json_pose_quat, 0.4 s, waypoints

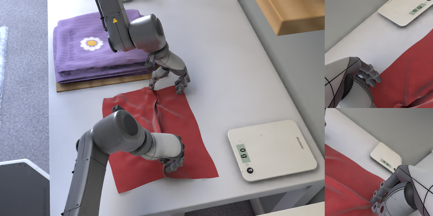R 660 -131 57, 3 0 -100, 100 -2 3, 0, tips 18 45 133, 25 57 136, 4 54 135, -11 52 132. L 709 124 46, -26 0 -97, -97 2 26, 72, tips 11 -7 134, 25 -95 136, 6 -95 135, -11 -95 131. Base. Camera 559 -537 868, 12 58 -81, 98 -19 2
{"right": {"position": [0.660, -0.131, 0.057], "rotation": [0.008, 0.713, 0.701, 0.011], "gripper": 0.000, "thumb": [0.018, 0.045, 0.133], "index": [0.025, 0.057, 0.136], "middle": [0.004, 0.054, 0.135], "ring": [-0.011, 0.052, 0.132]}, "left": {"position": [0.709, 0.124, 0.046], "rotation": [0.091, 0.694, -0.708, -0.093], "gripper": 0.072, "thumb": [0.011, -0.007, 0.134], "index": [0.025, -0.095, 0.136], "middle": [0.006, -0.095, 0.135], "ring": [-0.011, -0.095, 0.131]}, "base": [0.000, 0.000, 0.000]}

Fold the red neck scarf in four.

{"right": {"position": [0.660, -0.130, 0.057], "thumb": [0.023, 0.082, 0.112], "index": [0.019, 0.032, 0.124], "middle": [0.005, 0.043, 0.129]}, "left": {"position": [0.710, 0.124, 0.029], "rotation": [0.090, 0.694, -0.708, -0.093], "middle": [0.007, -0.095, 0.135]}}
